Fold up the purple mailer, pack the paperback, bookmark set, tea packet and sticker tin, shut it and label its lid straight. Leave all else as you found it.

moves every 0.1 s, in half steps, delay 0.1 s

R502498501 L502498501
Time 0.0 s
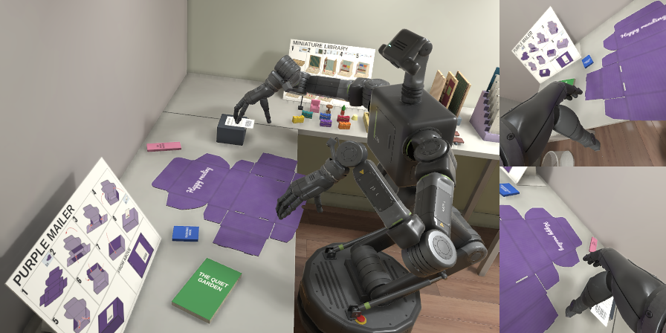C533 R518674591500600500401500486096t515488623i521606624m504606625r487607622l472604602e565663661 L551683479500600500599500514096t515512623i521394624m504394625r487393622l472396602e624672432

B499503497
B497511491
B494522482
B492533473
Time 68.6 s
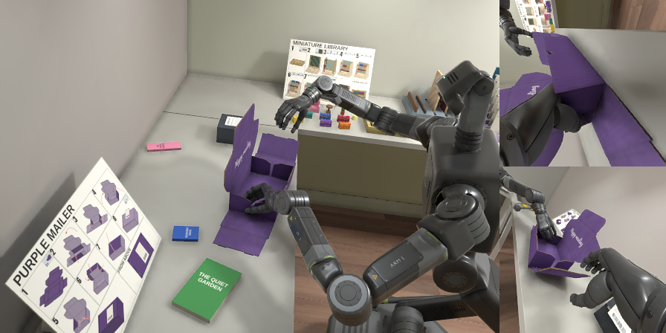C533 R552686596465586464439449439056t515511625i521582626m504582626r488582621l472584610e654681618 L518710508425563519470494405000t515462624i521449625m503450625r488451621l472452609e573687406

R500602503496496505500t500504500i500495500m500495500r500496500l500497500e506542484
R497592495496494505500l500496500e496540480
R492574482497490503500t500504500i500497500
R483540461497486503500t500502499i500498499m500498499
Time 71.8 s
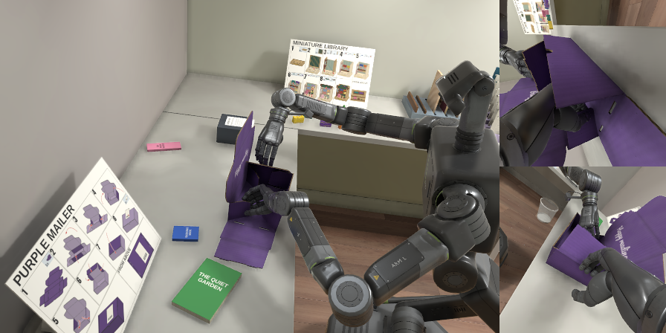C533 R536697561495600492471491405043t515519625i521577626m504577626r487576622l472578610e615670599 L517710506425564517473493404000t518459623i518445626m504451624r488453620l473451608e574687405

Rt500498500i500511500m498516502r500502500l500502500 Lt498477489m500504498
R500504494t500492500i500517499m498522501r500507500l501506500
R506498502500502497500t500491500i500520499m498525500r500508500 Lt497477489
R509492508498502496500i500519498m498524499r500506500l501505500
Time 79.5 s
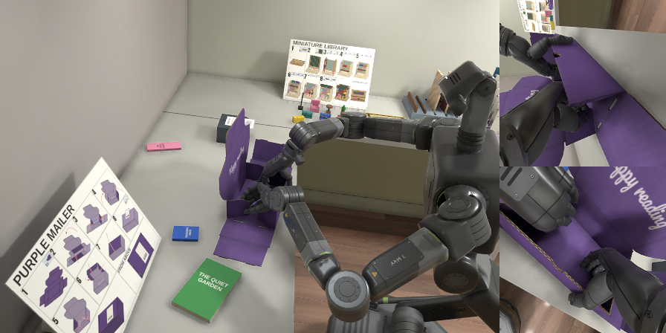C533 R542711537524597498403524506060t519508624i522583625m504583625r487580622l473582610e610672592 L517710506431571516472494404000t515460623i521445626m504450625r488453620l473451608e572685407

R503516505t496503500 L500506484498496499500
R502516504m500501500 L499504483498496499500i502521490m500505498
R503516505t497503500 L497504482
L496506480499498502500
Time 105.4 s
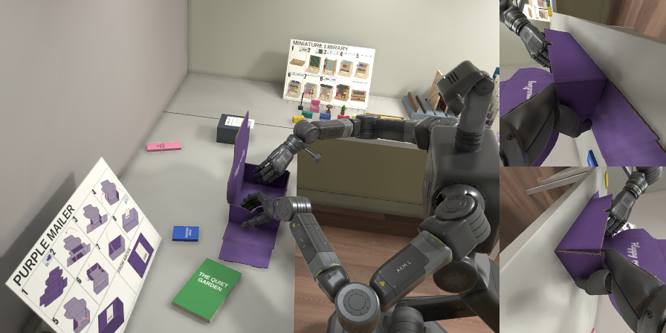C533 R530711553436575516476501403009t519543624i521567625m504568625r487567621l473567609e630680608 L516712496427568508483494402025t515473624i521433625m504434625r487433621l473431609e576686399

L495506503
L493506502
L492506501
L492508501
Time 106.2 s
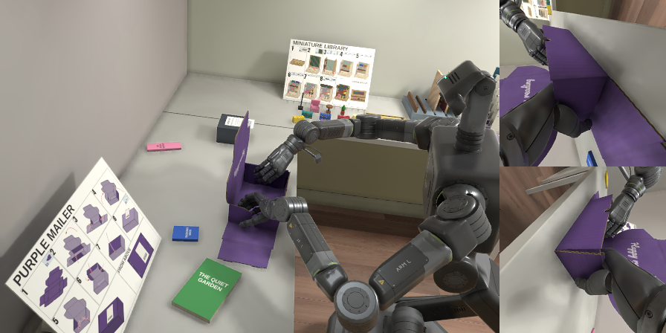C533 R530711553436575517476501403009t518543624i521567625m504568625r487567621l473567609e630680608 L514712497428568508483494402024t515473624i521434625m504434625r487433621l473431609e576686401

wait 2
L494512498
Li501498500
hold
Rt499517492
Rt499514494i500494499m500498499 Li501498501
R500500500t498511495i500496499m500499499r500500501
R501498498t498509497i500497500
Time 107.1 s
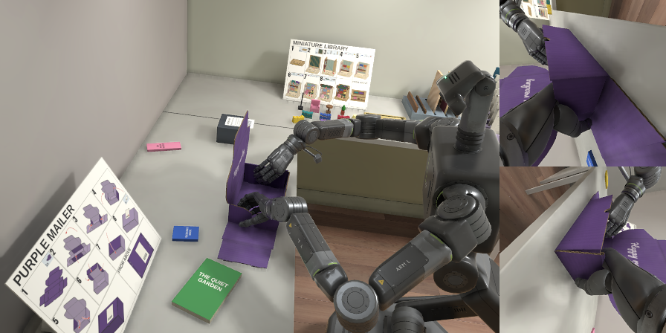C533 R530711553436575517476501403009t518543624i521567625m504567625r487567621l473567609e630680608 L514712497427568509483495402023t515473624i521434625m504434625r487433621l473431609e576686401

R500496497t498508497i500498499m499500500 Lt499501500i501497501
Rt499507498i500498500r500499500 L497510497499500502500
R500494497m500500501r500498499
Rt499506498i500499500 L496510499499500504500i501496501
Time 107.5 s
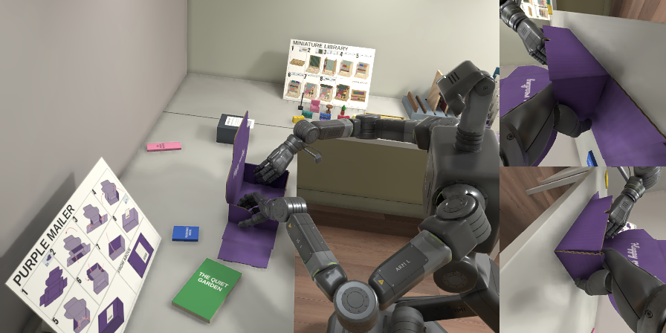C533 R530711553436575517476501403011t518542625i521568625m504568625r487567622l473567609e630680608 L513712497427568509483495402024t515473624i521435625m504434625r487433621l473431609e576687401

Rr500499500 L493510499
L493510499499502504500
L493510499t501499501
L494510498499500504500i501495501
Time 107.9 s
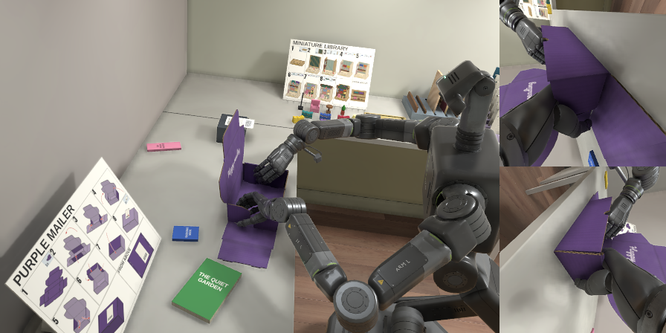C533 R530710553436575516476501403011t518541625i521568625m504568625r487567622l473567609e630680608 L512712498426566510483495402024t514474624i521435625m504434625r487433621l473431609e576687401

L494510498499500504500t501499500
L494510500499500504500
L494510500499500504500
L496510499
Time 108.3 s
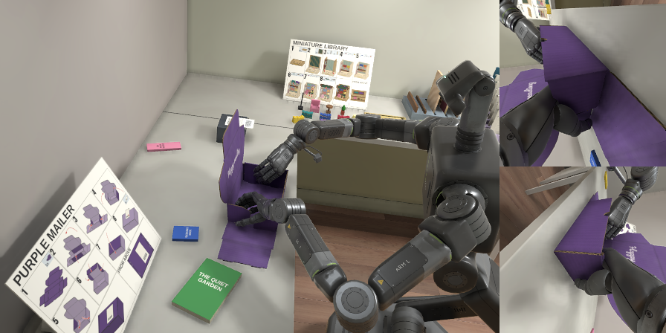C533 R530710553436575516476501403012t518541625i521568625m504568625r487567622l473567609e630680608 L511712498424564510483494402024t515473625i521434625m504434625r487433621l473431609e576687402

L497510497500502503500i501495501
hold
Lt499500500
hold
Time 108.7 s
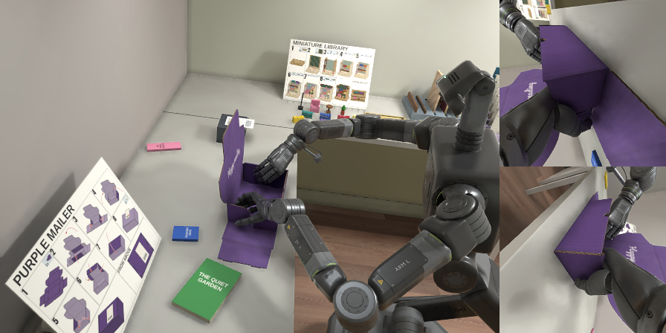C533 R530710553436575516476501403012t518541625i521568625m504568625r487567622l473567609e630680608 L511712498424564510482494402024t515473625i521433625m504434625r487433621l473431609e576687401

hold
L498508499500500503500t500499500i500502501m500504500r500504500l500504500
L498506499500500506500i500505500m500505500r500505500l500505500
L497506497501500508500i500506500m500505500l500505500
L497504497501502508500i500507500m500506500r500505500l500505500
L498504496501502508500i500506500m500505500r500505500l500505500
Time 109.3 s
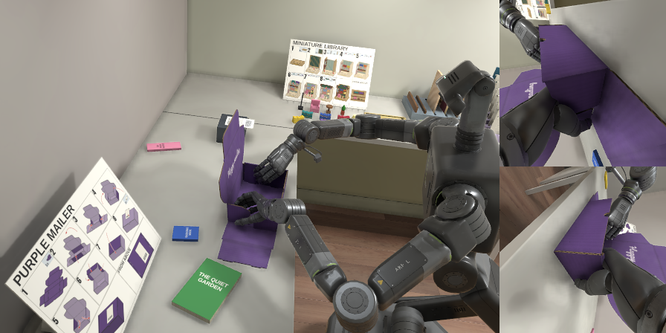C533 R530710553436575516476501403012t518541625i521568625m504568625r487567622l473567609e630680608 L511712498422562510483494402018t515472625i521438626m504439626r487438621l472437609e576688401

L498504496501500508500i500507500m500506500r500505500l500505500
Rt500506498 L497504497502500510500i500507500m500506500r500505500l500505500
L498502499i500506500m500506500r500505500l500505500
Rt500507498 L498502499502502510500t500493499i499504498m500501499r500507500l500507500
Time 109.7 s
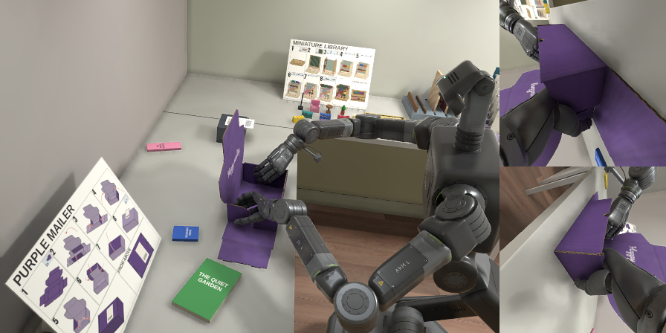C533 R530710553436575516476501403012t518541625i521568625m504568625r487567622l473567609e630680608 L510711498420559510483494402011t515472625i521446627m504446626r487445622l472443609e577688401

L498502499502502510500t501482495i499508496m500502498r500506500
L500504497t503474491i499511494m500504497
Lt503475490i499509494m500505497
Lt502475491i499514493m500506498r500502500l500501500
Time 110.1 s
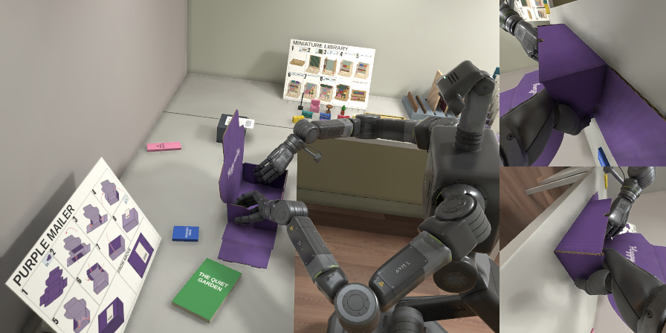C533 R530710553436575516476501403012t519541625i521568625m504568625r487567622l473567609e630680608 L510710499418557511482494402000t516464623i521450625m504450623r487451622l472449609e577688401

Lt502478491i498518492m501506498r501504498l500502500
Rt499507497 Lm501507497r501505497
Lt502479491i501519491
L501508496500500503500i498518491r501503498
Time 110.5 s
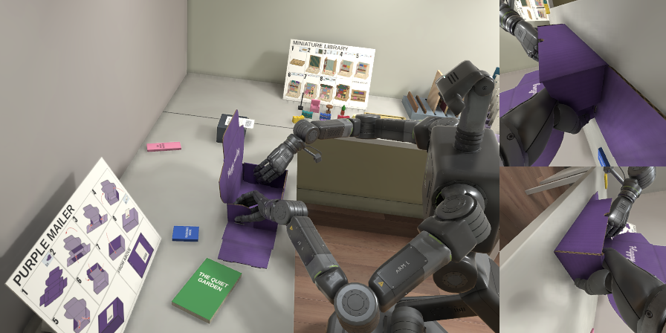C533 R529710553436575516476501403011t518542625i521568625m504568625r487567622l473567609e630680608 L510710499418557511482494402000t516463623i522450625m505451624r488452621l472451609e577688401

hold
hold
hold
L503508497502502501500m500505497r500502499
hold
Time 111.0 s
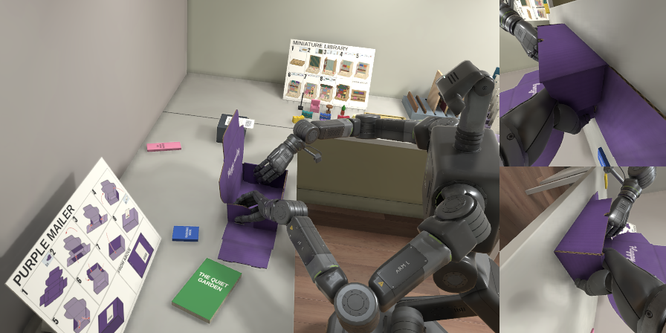C533 R529710553436575516476501403011t518542624i521568625m504568625r487567622l473567609e630680608 L510710499419557511483494402000t516463623i520451625m505451624r488452621l472451609e577688401

hold
Rt500506498 L503508497499500502500
L503508497500500500500
hold
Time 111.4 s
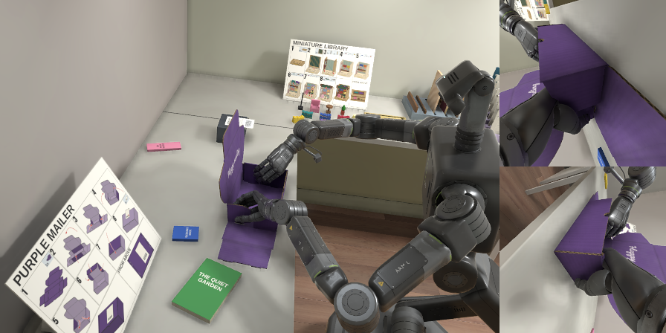C533 R529710553436575516476501403011t518541624i521568625m504568625r487567622l473567609e630680608 L510710499419558511482494402000t515463623i520451625m504451624r488452621l472451609e577688401

L504508495
hold
L504508495500500500500
hold
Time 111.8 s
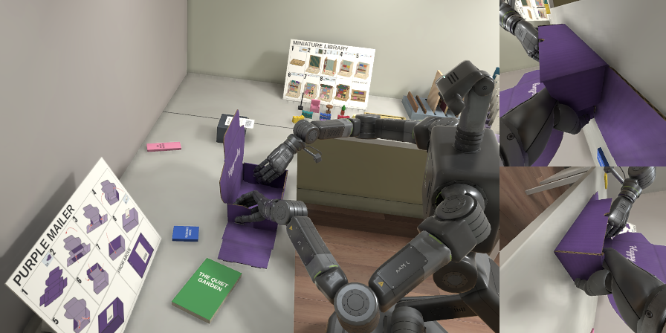C533 R529710553436575516476501403011t518541624i521568625m504568625r487567622l473567609e630680608 L510711498419558511483494402000t515463623i520451625m504451624r487452621l472451609e577688401

L503510497
L503510497500502500500
hold
L504510495500500500500
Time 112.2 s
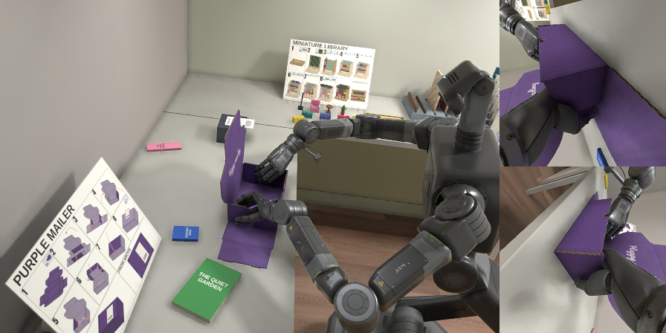C533 R529710553436575516476501403011t518541624i521568625m504568625r487567622l473567609e630680608 L510711499420558511482494402000t515463623i520451625m504451623r488452621l472451609e577688401

hold
L504510495498500499500
hold
hold
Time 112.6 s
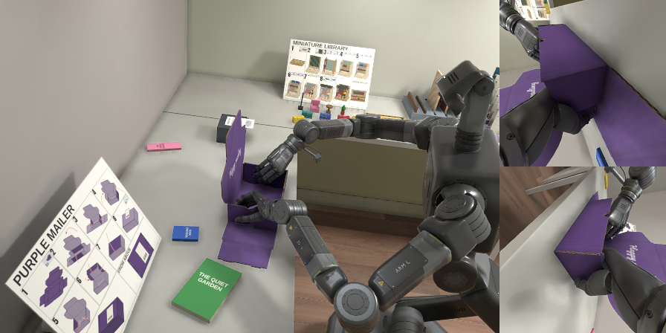C533 R529710553436575516476501403011t518541624i521568625m504568625r487567622l473567609e630680608 L510711498420559511482494402000t515463623i520451625m504451623r488452621l472451609e576688401

hold
L505510497501500498500
hold
L505510497500500497500
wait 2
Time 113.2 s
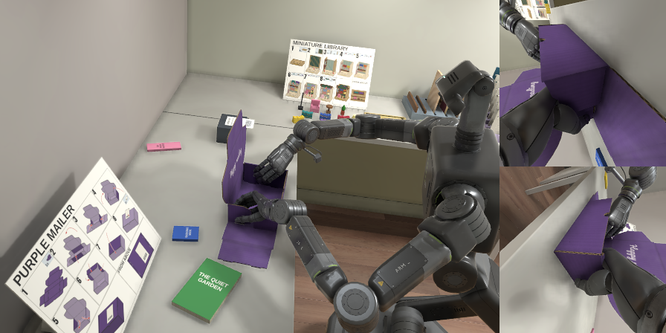C533 R529710553436575516476501403011t518541624i521568625m504568625r487567622l473567609e630680608 L510711498420560511483494402000t515463623i520451625m504451623r488452621l472451609e576688401

hold
L505512497t502478491m500506497r500501500
L505512497500500497500
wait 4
R498498499496498489500 L505512497498500496500
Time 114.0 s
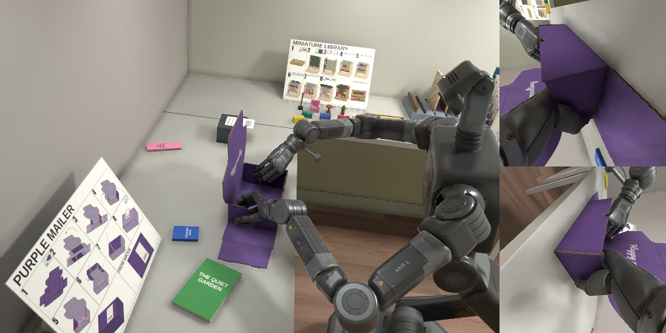C533 R530710553436575516476501403011t518541624i521568625m504568625r487567622l473567609e630680608 L510711498421560510483494402000t515463623i520451625m503451623r487452621l472451609e576688401

R496498499494496476500 L505514497498500493500
R494498498492496469500 L505514497498500493500
R493498496492496467500 L507514495498500493500
R494500495492498467500
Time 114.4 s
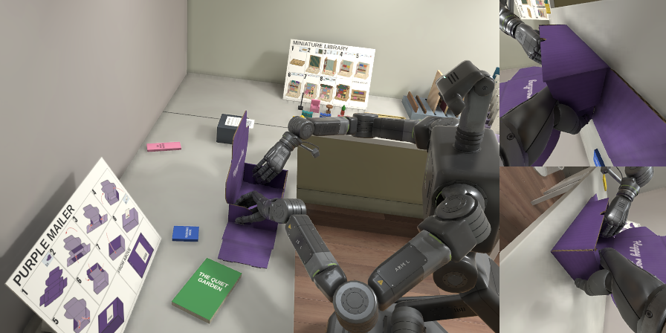C533 R529711553449585512478501402011t518542624i521568625m504568625r487567622l473567609e624677605 L511711498422562510483494402000t514463623i520451625m503451623r487452621l472451609e576687401

R494500495494498468500 L504512495
R494502495494498468500
R494504495492496467500
R494504495492496467500
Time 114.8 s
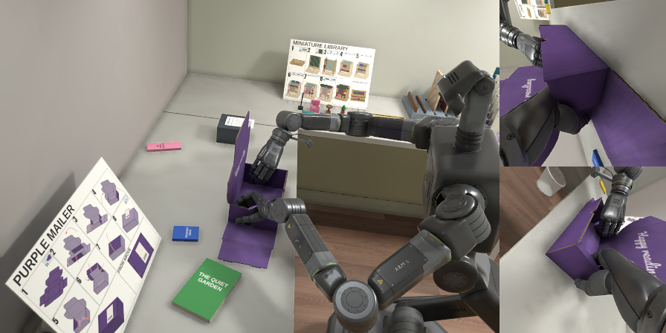C533 R529711553469595507480501402012t518541625i521568625m504568625r487566622l473567609e616673598 L511712498423563510483494402000t514463623i520451625m503451623r487452621l472451609e576687401

R492504493492498469500r500501500
R495504493496498480500
Rr500499500
R501502496500500497500
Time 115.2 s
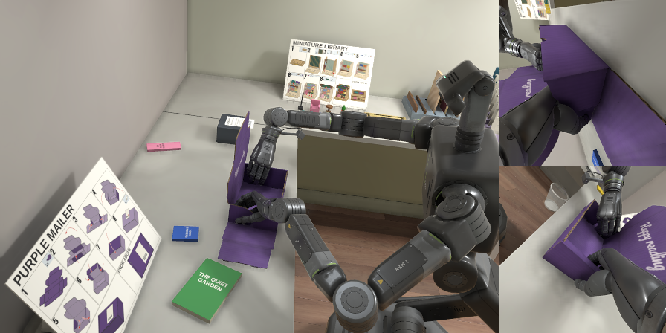C533 R528711553486599502482500402013t518539625i521568625m504568625r487567622l473567609e610671593 L511712498423563510483494402000t514463623i520451625m503451623r487452621l472451609e576687401

hold
hold
Rr500499500
Rt502516494i499496499m500499499r500498499
Rt503525489i499491498m500496498r500497499 Lt504478491i499518491m501505498
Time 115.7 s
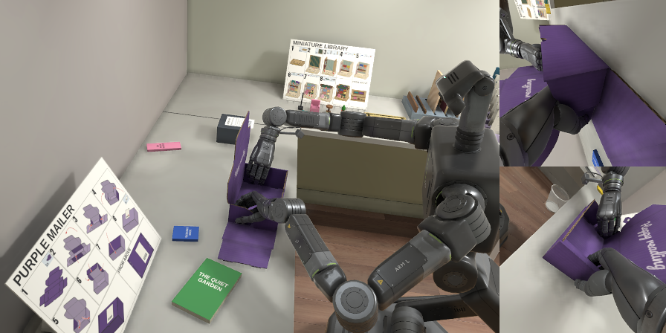C533 R528711553487599502482500402013t518539625i521567625m504568625r487566622l473567609e610671593 L511712498423563510483494402000t514463623i520451625m503451623r487452621l472451609e576687401

R501502493t504532484i499488496m500494497r501496499l500499500
hold
R499500489499500502500i500491497m500497499
R501500490496498505500m500498500r500497499l500499500
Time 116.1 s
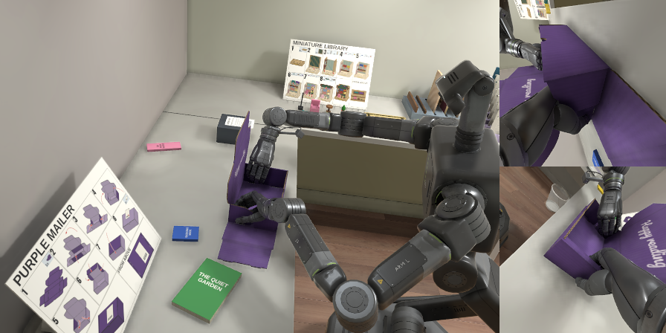C533 R528712553487599503482500402004t518544623i520563624m504564623r488564621l473566609e610671593 L511712498423563510483494402000t514464623i521451625m504452623r487452621l472451609e576687401

R502498491493498508500
R501498493492498506500t503527486
R501498493492500506500m500497499l500499500
R502498494493500508500
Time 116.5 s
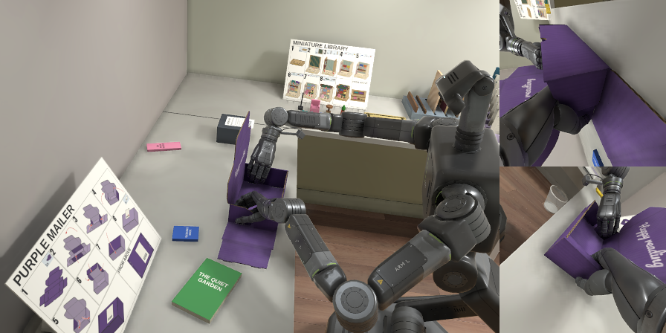C533 R528712554483599499483496402004t518545623i520563624m504564624r488564621l473565609e612673594 L511712498423563510483494402000t514464623i521451625m504451623r487452621l472451609e576687401

R501498496493498508500
R500498497493498508500
R501498496495500506500t503526487
hold
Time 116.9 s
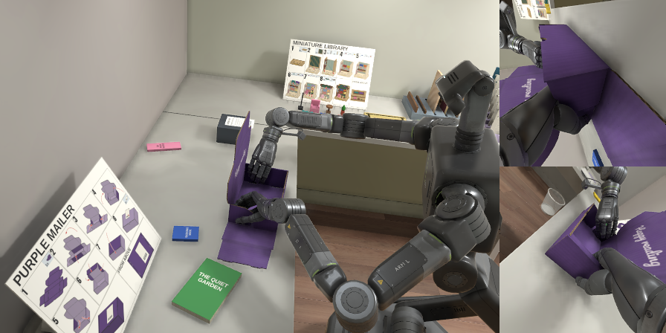C533 R529712554479598494485491402004t518546623i520564624m504565624r487564621l473565609e614675596 L511712498423563510483494402000t514464623i521451625m504451623r487452621l472451609e576687401

R500498494t503525487m500496498
hold
hold
R501498493505502515500t503523488i500490497e515502516
R504498493512504529500t503522489i500491497
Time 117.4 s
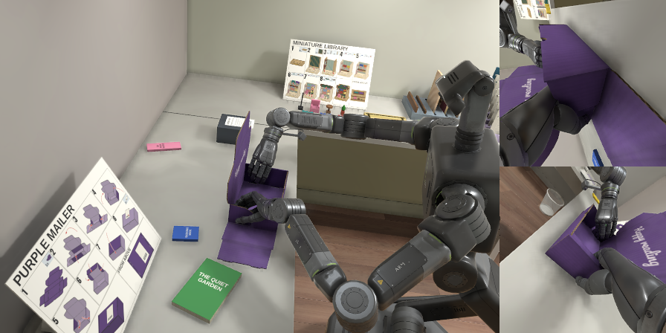C533 R528712554475597495485491402004t519546623i520564624m504565624r487565622l473566609e615675597 L511712498423563510482494402000t514464623i521451625m504451623r487452621l472451609e576687401

R505498491514506536500t502521490m500497499
R504498493514506536500t502520491i500492498
R504500493515506537500
R504500493514504539500t501519491
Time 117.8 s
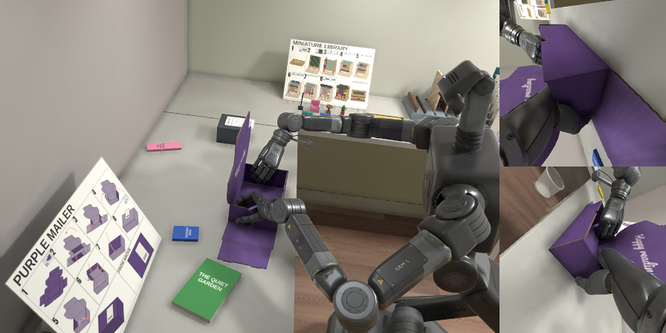C533 R529712554453588506483498402004t519545623i521564624m504565624r487565622l473565609e623678604 L511712498423563510483494402000t514464623i521451625m504451623r487452621l472451609e576687401

R504502493513504540500
R504504493510502540500i499493498
R502506494508500536500r500497499
R504514495506498529500t497520490
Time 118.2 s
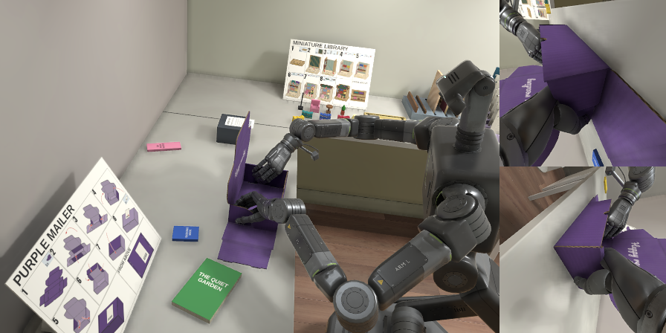C533 R528710553434574513480500402005t524544624i521563624m504564624r488564621l473565609e630681607 L511712498423563510483494402000t514464623i521451625m504451623r487452621l472451609e576687401

R503522497504498522500t495521490i500495498m500499499
R501530498i500494498m500499500
R501532498
R501532498 Lt505478491i498519490
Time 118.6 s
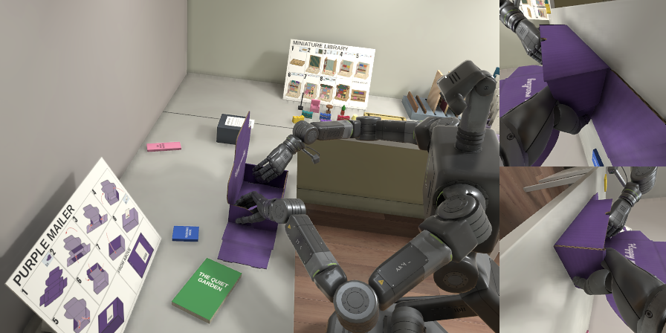C533 R528710553432572514479500402005t524543624i521562624m504564624r487563621l473565609e630682607 L511712498423563510483494402000t514464623i521451625m504451623r487452621l472451609e576687401

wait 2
R500524500502496515500t494520492i500496499m501500500l500501500
R500518500500496518500t494518492r500499500
R502510501t494518493i500497499m500501500
R502506501498496520500t494517493
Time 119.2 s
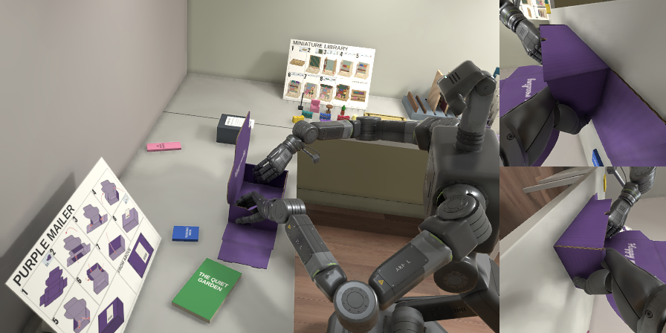C533 R528710553431571513479498402006t524543624i521562624m505564624r487564621l473565609e631682607 L511712498423563510483494402000t515464623i521451625m504452623r487452621l472451609e576687401

R502504501489496522500
R502506501483496522500t494516493i500498499e535520509
R502512501487496518500i500499500
R500520503494494513500
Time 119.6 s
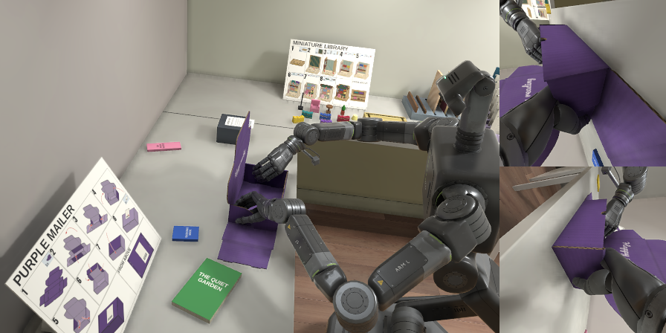C533 R527709553428568509479490403008t523540625i521562623m504565624r487564622l473566609e634683608 L511712498423563510483494402000t515464623i521451625m504452623r487452621l472451609e576687401

R500526503498492509500
R500532503498492506500t494518493
R500536503496492502500
R500538503496492499500
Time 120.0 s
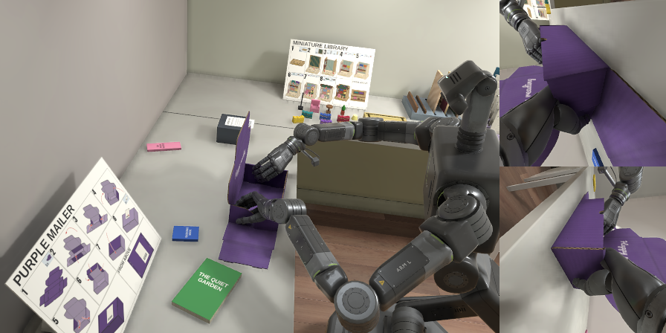C533 R528709553429570507478488403008t521540625i521562624m504565624r487564622l473566609e633683608 L511712498423563510483494402000t515464623i521451625m504452623r487452621l472451609e576687401

R500536503499492502500
hold
hold
R500526503501492508500t498516494m500501500
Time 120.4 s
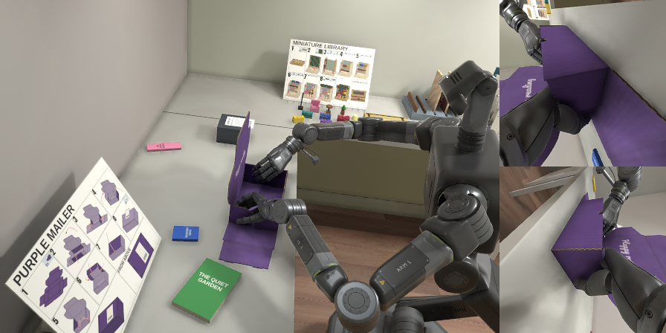C533 R528710553431572507478488403008t519540625i521562624m504565624r487564622l473566609e632683608 L511712498423563510483494402000t515464623i521451625m504452623r487452621l472451609e576687401

R500518503502492507500t498514495i500501500
R500508503502490507500t498513495
R502502501503490505500t498512496i500502500m500501501
R500498500510492501500t497511497r500499500
